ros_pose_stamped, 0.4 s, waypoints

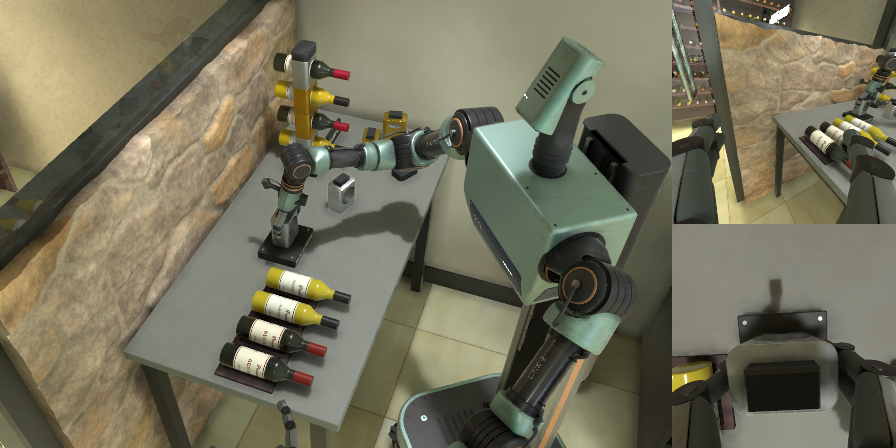R 474 -469 88, 16 -12 -98, -60 -80 0, 71, tips 0 -45 145, 12 43 147, -12 43 147. L 678 191 233, 41 -90 -12, -91 -41 0, 126, tips 0 75 145, 12 -74 147, -12 -74 147. Base. Camera 691 799 1327, -20 -69 -70, -96 28 0
right_pose: {position: {x: 0.4735, y: -0.4693, z: 0.0880}, orientation: {x: 0.943, y: -0.316, z: 0.096, w: 0.032}}
right_gripper: {position: 0.0713}
right_thumb: {thumb_x: 0.0000, thumb_y: -0.0450, thumb_z: 0.1452}
right_index: {index_x: 0.0115, index_y: 0.0433, index_z: 0.1467}
right_middle: {middle_x: -0.0115, middle_y: 0.0433, middle_z: 0.1467}
left_pose: {position: {x: 0.6785, y: 0.1907, z: 0.2334}, orientation: {x: 0.631, y: -0.405, z: 0.556, w: 0.359}}
left_gripper: {position: 0.1261}
left_thumb: {thumb_x: 0.0000, thumb_y: 0.0751, thumb_z: 0.1454}
left_index: {index_x: 0.0115, index_y: -0.0741, index_z: 0.1465}
left_middle: {middle_x: -0.0115, middle_y: -0.0741, middle_z: 0.1465}
base: {forward: 0.0000, left: 0.0000, turn_left: 0.000}

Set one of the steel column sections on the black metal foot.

right_pose: {position: {x: 0.4737, y: -0.4695, z: 0.0839}, orientation: {x: 0.943, y: -0.316, z: 0.097, w: 0.032}}
right_gripper: {position: 0.0783}
right_thumb: {thumb_x: 0.0000, thumb_y: -0.0493, thumb_z: 0.1453}
right_index: {index_x: 0.0115, index_y: 0.0474, index_z: 0.1471}
right_middle: {middle_x: -0.0115, middle_y: 0.0475, middle_z: 0.1471}
left_pose: {position: {x: 0.6786, y: 0.1905, z: 0.2334}, orientation: {x: 0.630, y: -0.405, z: 0.556, w: 0.359}}
base: {forward: -0.0001, left: 0.0001, turn_left: 0.001}
